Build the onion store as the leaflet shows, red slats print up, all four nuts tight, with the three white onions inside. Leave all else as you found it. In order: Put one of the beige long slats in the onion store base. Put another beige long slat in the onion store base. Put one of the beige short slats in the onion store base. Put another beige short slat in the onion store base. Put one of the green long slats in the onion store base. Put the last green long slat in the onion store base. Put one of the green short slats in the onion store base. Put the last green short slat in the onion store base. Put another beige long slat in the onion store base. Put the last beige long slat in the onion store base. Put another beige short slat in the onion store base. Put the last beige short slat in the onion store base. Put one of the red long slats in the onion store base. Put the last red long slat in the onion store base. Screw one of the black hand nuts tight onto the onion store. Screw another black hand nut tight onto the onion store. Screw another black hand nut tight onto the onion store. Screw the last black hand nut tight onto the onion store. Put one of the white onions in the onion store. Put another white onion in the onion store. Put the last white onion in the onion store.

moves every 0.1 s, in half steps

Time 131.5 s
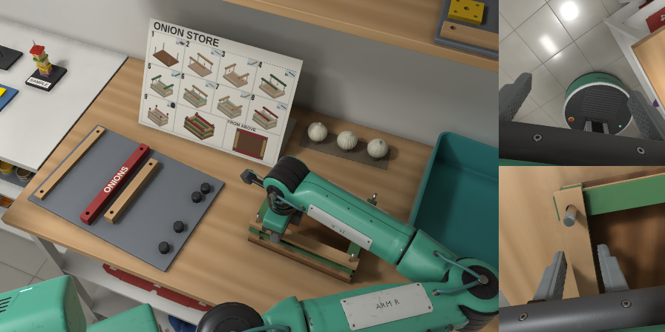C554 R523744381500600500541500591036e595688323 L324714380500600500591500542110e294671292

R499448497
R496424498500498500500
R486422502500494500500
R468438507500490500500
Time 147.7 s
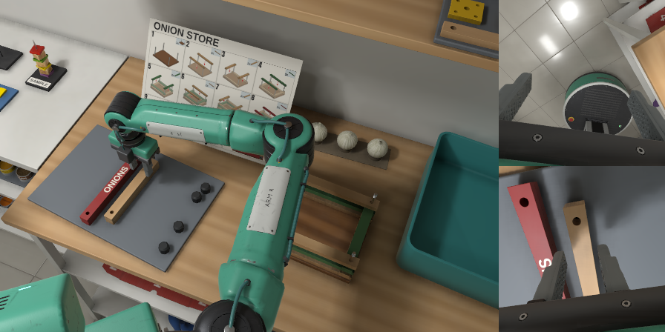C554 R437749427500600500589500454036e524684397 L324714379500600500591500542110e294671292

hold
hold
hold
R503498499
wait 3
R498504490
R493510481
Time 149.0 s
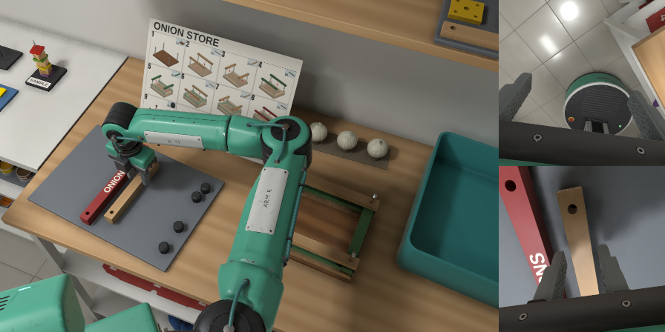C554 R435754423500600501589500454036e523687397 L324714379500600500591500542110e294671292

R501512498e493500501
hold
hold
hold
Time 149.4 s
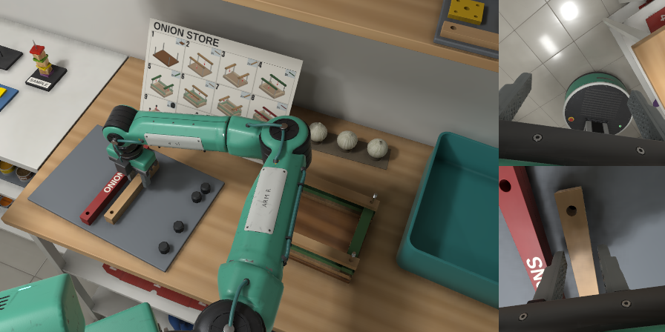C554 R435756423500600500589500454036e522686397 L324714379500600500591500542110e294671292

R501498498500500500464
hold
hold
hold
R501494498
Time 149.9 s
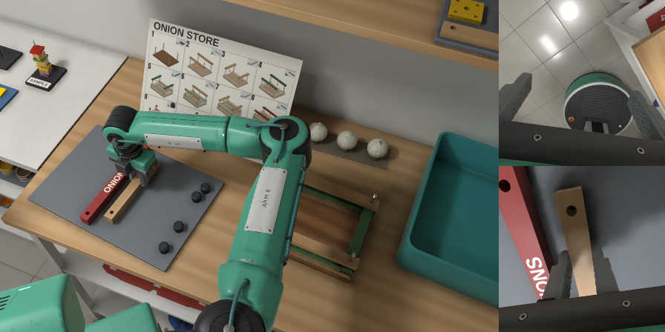C554 R435756423500600500589500454023e522686397 L324714379500600500591500542110e294671292

R501480498
R505464498
R527450495
R554444492
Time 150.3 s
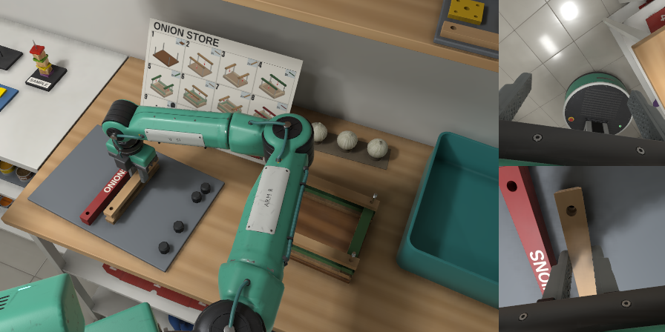C554 R437750423500600501589500454023e525684396 L324714380500600500591500542110e294671292

R581446491498500499500
R598456488
R607462487498498499500
R610464486
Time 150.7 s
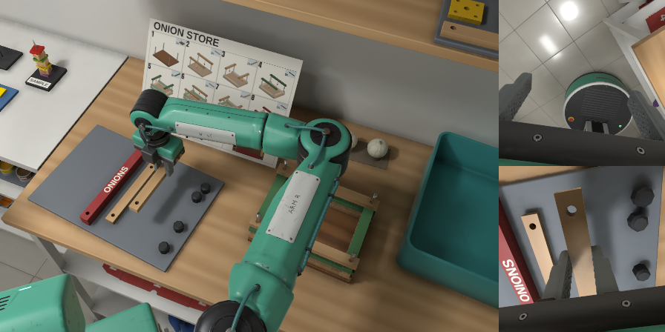C554 R456740421500600500589500455023e542681389 L324714379500600500591500542110e294671292

R608464485499498497500
R608462485e580490446
R608464485e578488441
R610464486499498497500
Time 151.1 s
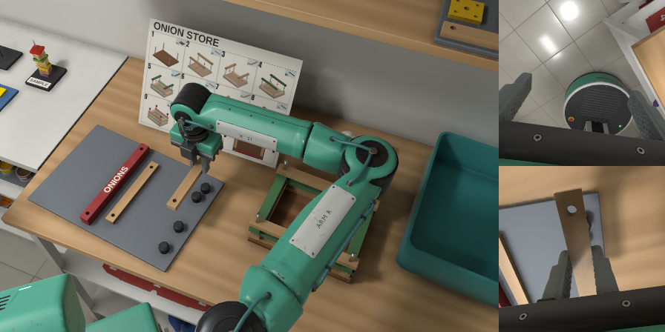C554 R475734419501600500590499456023e561679377 L324714380500600500591500542110e294671292

R608466485
R607466487
R609468488
R610470486499498497500
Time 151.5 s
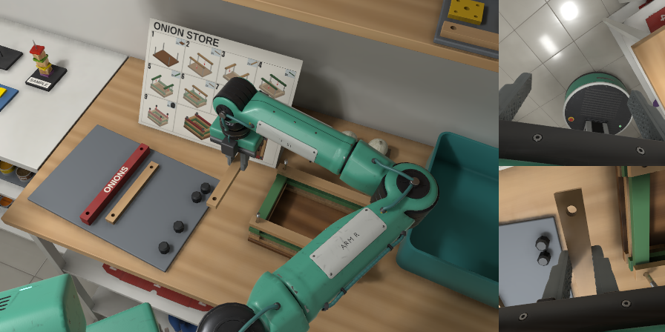C554 R501727416502600499590498457023e575680363 L324714380500600500591500542110e294671292

R610474484
R610480486
R598492488501498498500
R582506489
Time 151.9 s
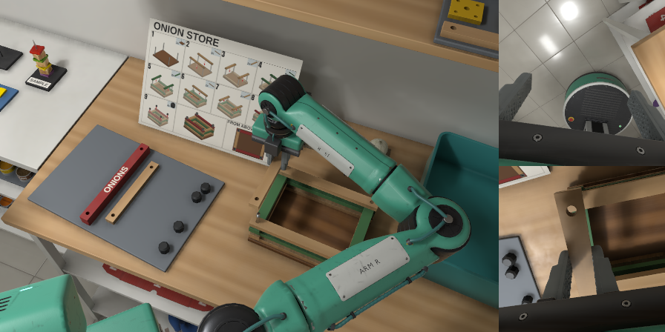C554 R524723413503600499591497458023e585683348 L324714379500600500591500542110e294671292

R552520491
R527526495
R508518497
hold
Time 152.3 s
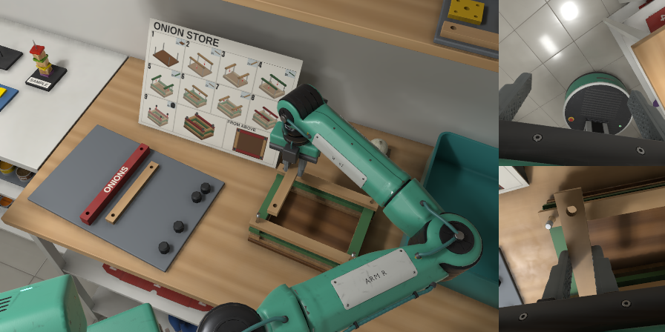C554 R532728413504600499591496458023e588685342 L324714380500600500591500542110e294671292

hold
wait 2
R497498497
R495498496
hold
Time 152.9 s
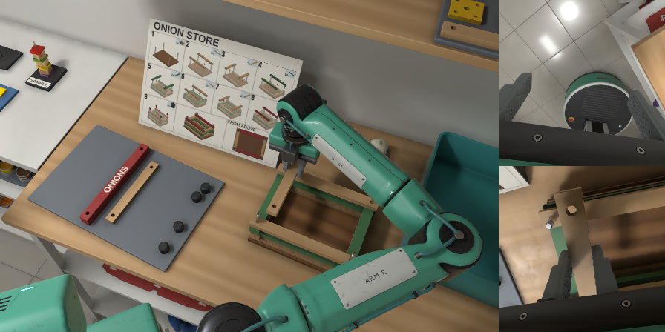C554 R531728412504600499591496458023e588685342 L324714380500600500591500542110e294671292

hold
hold
R488498497
R477498496
R465500495
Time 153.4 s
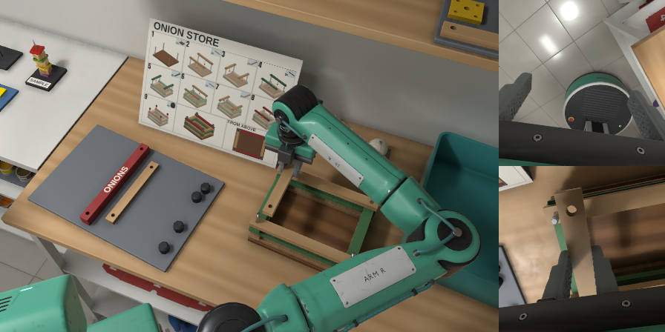C554 R529728412504600499591496458023e588685344 L324714380500600500591500542110e294671292

R461502493
R468500494
R478500495
R489502495
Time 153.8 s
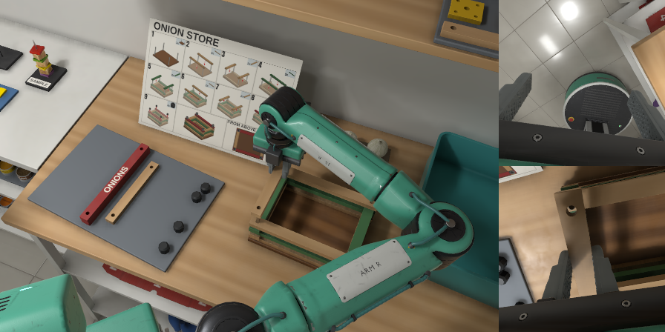C554 R522729412504600499591496458023e586684347 L324714380500600500591500542110e294671292

R497508497
R501512498
R501514498
R498514499495500502500
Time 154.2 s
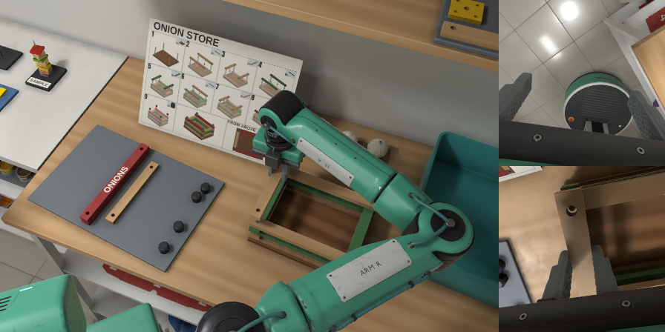C554 R522732412504600499591496458023e586684347 L324714380500600500591500542110e294671292

R497512501492500503500
R497514501
R498518499
R499516497507500503500
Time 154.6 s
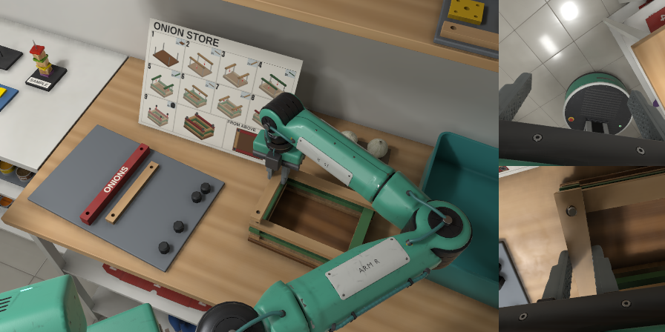C554 R522736412502600496591496459023e585684348 L324714380500600500591500542110e294671292

R500512496511500505500
R500504496509502504500
hold
hold
hold
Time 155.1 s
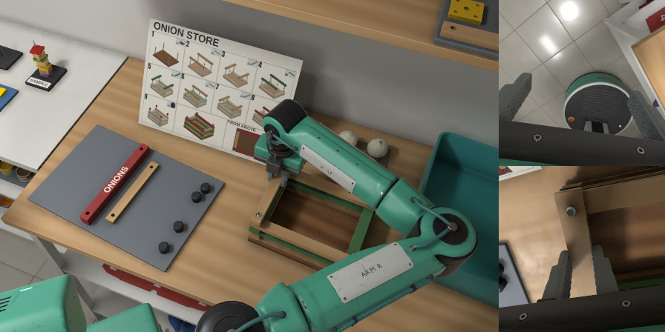C554 R522737412500600501591501458023e587685345 L324714380500600500591500542110e294671292

R499508497
R499518497
R499520497
R499512497
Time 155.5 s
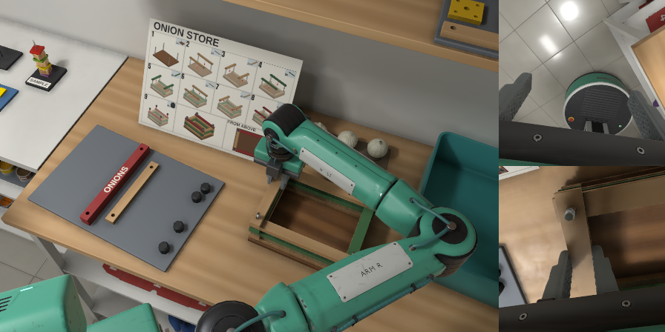C554 R522740412500600501591501458023e587685345 L324714380500600500591500542110e294671292

R499504497
hold
hold
R499502497500500500513
hold
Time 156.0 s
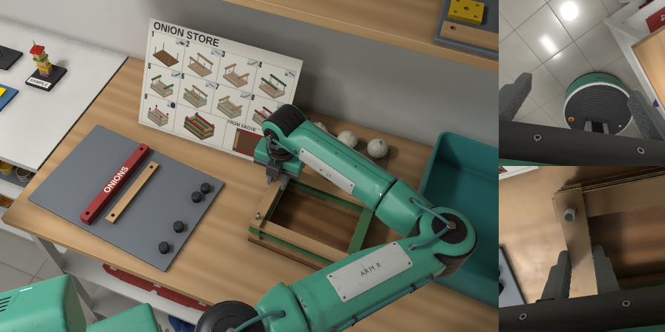C554 R522741412500600501591500458035e587685345 L324714379500600500591500542110e294671292

hold
R499496497
R499488497
R499474497
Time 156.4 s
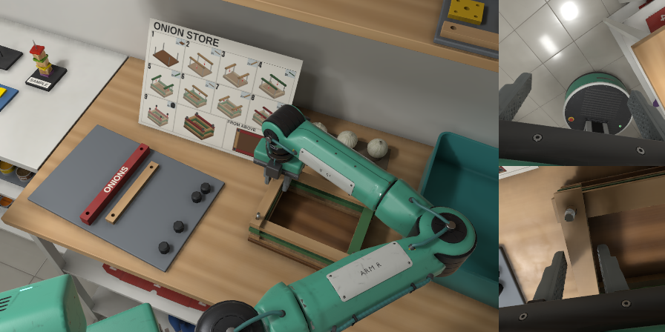C554 R522741412500600501591500458036e587685345 L324714380500600500591500542110e294671292

R496460498
R489452499
R472460503
R451480506
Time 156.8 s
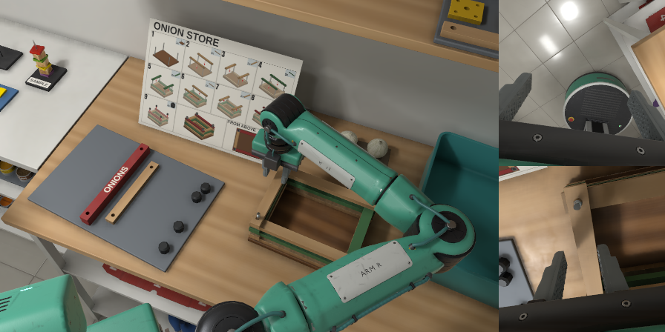C554 R520733412500600501591501458036e586684347 L324714379500600500591500542110e294671292

R430500510
R411512512500502500500e454484571 Le501504503
R399518515
R394516515
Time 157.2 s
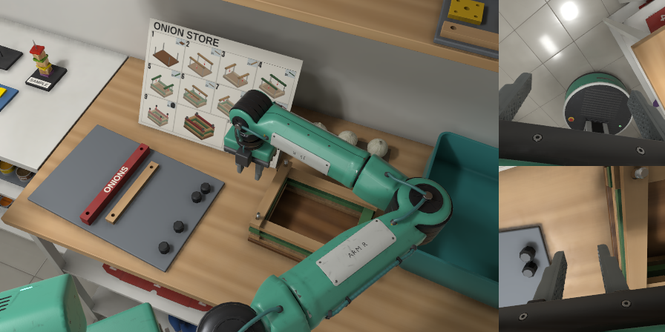C554 R503734416500600501590500457036e577682360 L324714380500600500591500542110e294671292

R393520513500502500500
R394520515
R394520515500502500500e419490575
R394520515
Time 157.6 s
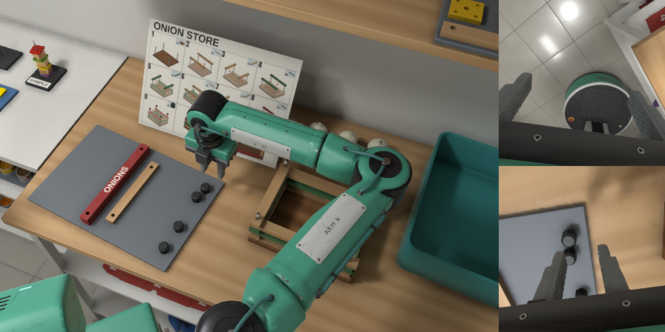C554 R483739419500600500590500456036e562680376 L324714380500600500591500542110e294671292

R396520516
R396522516500502500500
R396522516
R396522516
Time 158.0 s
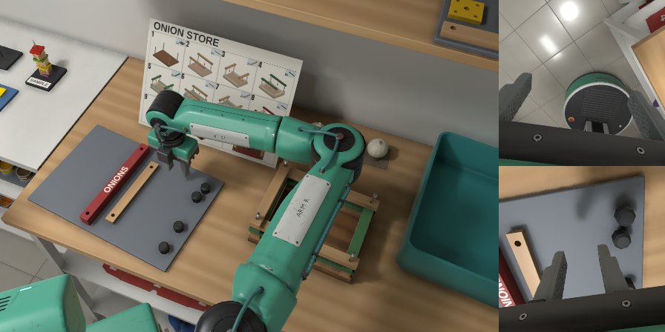C554 R458744423501600500589499455036e543681389 L324714380500600500591500542110e294671292

R401522514501502503500
R411524512
R430528510
R455528506
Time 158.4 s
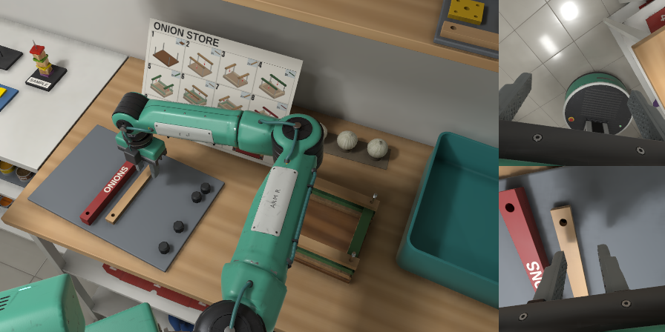C554 R439750426500600500589500454036e526683396 L324714379500600500591500542110e294671292

R479520503
R494508499
hold
hold
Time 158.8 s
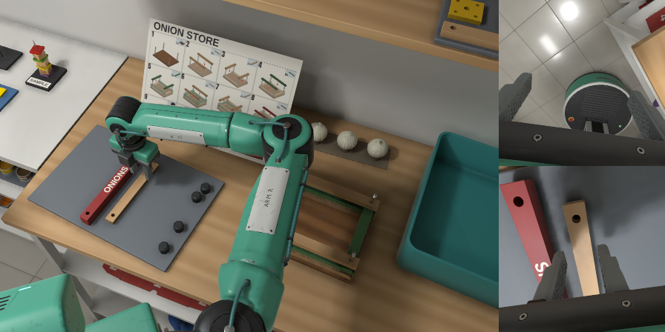C554 R436753426500600500589500454036e523685397 L324714379500600500591500542110e294671292

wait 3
R503498499
hold
R503498499
hold
hold
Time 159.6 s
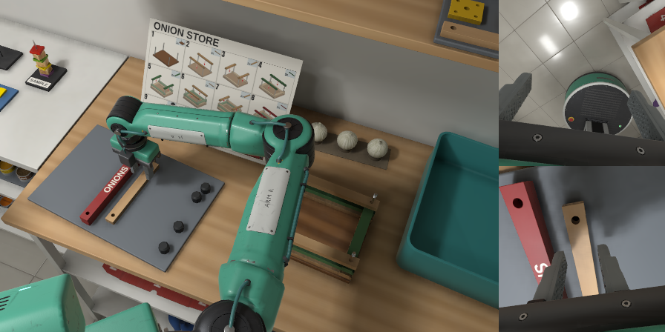C554 R437753427500600500589500454036e524685397 L324714379500600500591500542110e294671292

R498504490
R494512484e487500505
R491520481
R490522482
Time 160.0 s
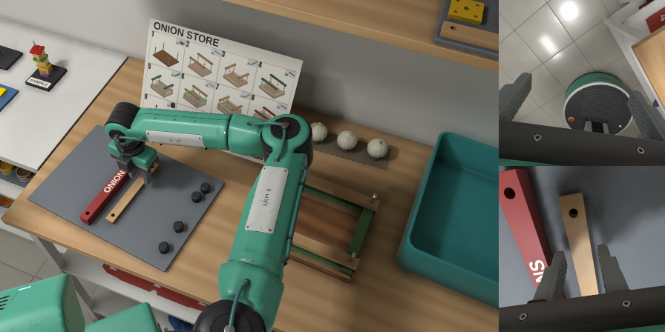C554 R435756424500600500589500454036e523685397 L324714379500600500591500542110e294671292

R495524487
R498520495
R501512498
hold
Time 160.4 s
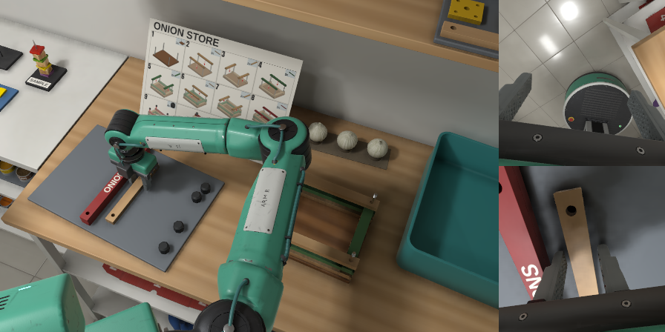C554 R435760423500600500589500454036e522687397 L324714379500600500591500542110e294671292

hold
hold
R501498498500500500464
hold
hold
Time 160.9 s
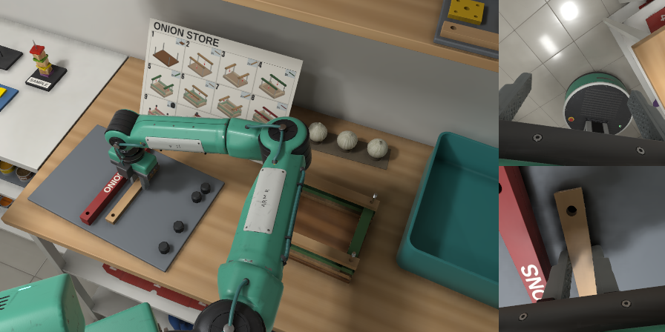C554 R435759423500600500589500454023e522687397 L324714379500600500591500542110e294671292

hold
R501490498
R501474498
R505450498
R512428497
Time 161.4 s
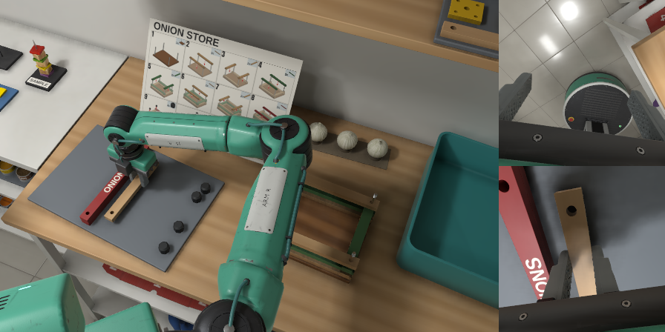C554 R435755423500600500589500454023e523685397 L324714380500600500591500542110e294671292

R533420491
R559426485
R583438481
R598448479
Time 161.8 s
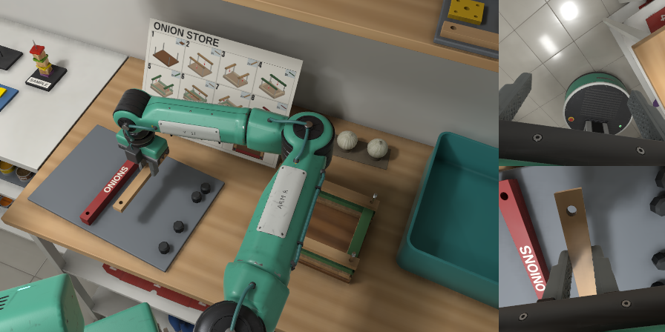C554 R446740421499600500589501454023e535679393 L324714379500600500591500542110e294671292

R603454477500500500500
R603460477500498500500e589490450
R604464475500498500500e587494445
R604470475e582498441
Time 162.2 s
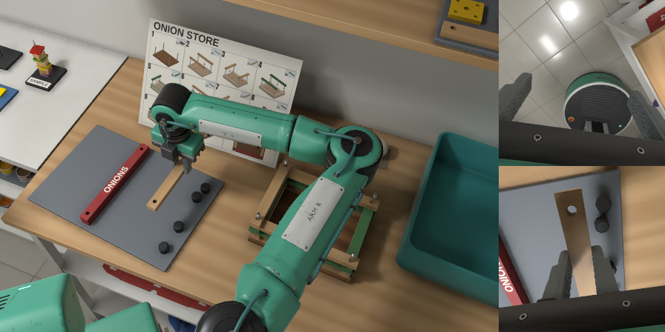C554 R467731416499600501589501455023e554677382 L324714379500600500591500542110e294671292

R606474476500500500500e580506435
R607476476e582508427
R608480475500498500500
R606484474
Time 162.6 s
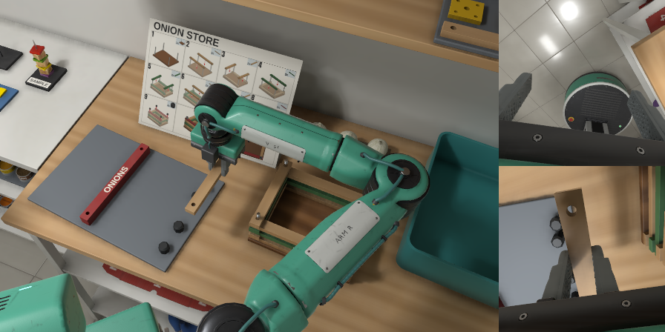C554 R490727411498600501590502456023e572679367 L324714379500600500591500542110e294671292

R606486474500498500500
R606488476
R608492475499500502500
R608496475
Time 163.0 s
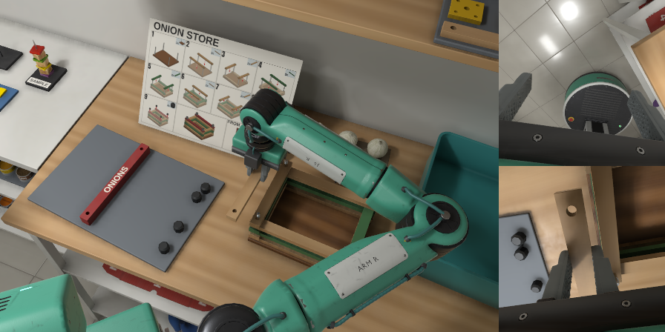C554 R513725407497600501590503456023e585683348 L324714380500600500591500542110e294671292

R608498475500498500500
R608498475
R607498476502498501500e527526416
R606498476e524526419
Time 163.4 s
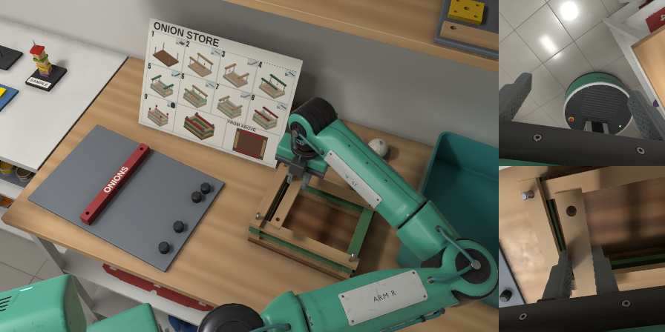C554 R536725402497600501590504458023e593688329 L324714380500600500591500542110e294671292

R606500474e515526428
R606500474
R603500477500500500500
R596502478
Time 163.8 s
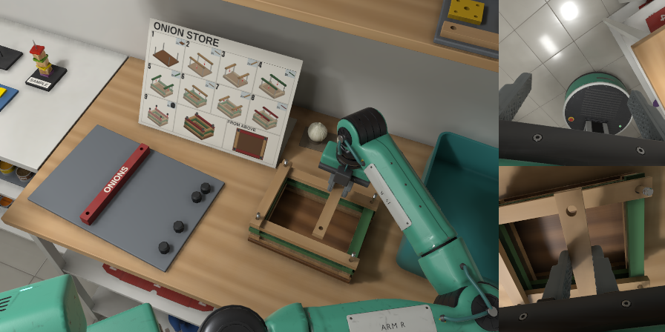C554 R558726397496600502591504458023e596693314 L324714380500600500591500542110e294671292

R577506480500498500500e506494454
R555510486e504486467
R531508490
R511502496
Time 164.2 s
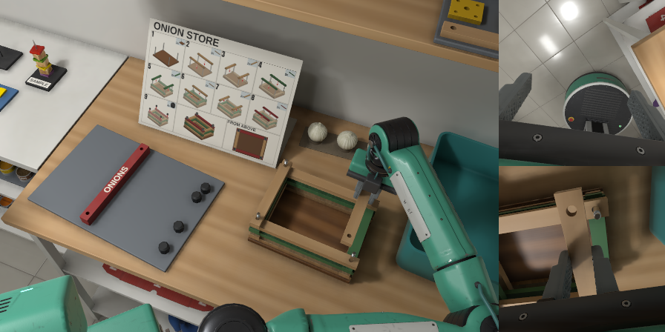C554 R571728394496600502591505459023e597691306 L324714379500600500591500542110e294671292

hold
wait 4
R497496497
hold
hold
